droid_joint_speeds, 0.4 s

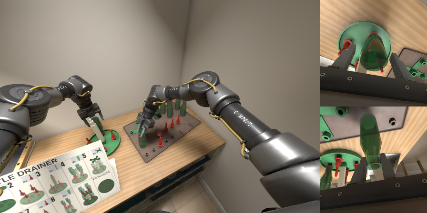R joints 94 -1 -123 65 -38 40 47, 555 44 153, -27 42 -87, -84 -54 0, 29. L joints 95 16 -129 41 -66 31 -27, 684 336 166, 0 -1 -100, 55 -84 1, 76. Torso joints 856. Base. Head -9 40. Camera 135 -13 712, 75 -12 -65, -15 -99 0

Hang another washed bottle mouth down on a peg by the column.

[0.17, 0.28, 0.16, 0.40, 0.18, -0.16, 0.08, 1.00, 0.05, 0.00, 0.00, 0.02, -0.04, 0.02, 0.00, 0.31, 0.001, 0.000, 0.000, 0.000, 0.00, 0.00]
